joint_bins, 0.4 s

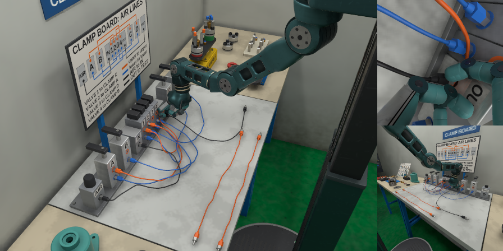R joints 20 36 50 7 -101 -23, 589 -120 40, 48 20 -85, 88 -7 48, 25, tips 0 29 104, 14 8 134, -15 9 136. Torso joints 792. Base. Camera 29 923 973, 31 -71 -64, -92 -40 0

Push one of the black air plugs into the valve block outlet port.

130 120 143 128 121 127 17 128 128 128 128 128 128 128 128 128 128 128 128 128
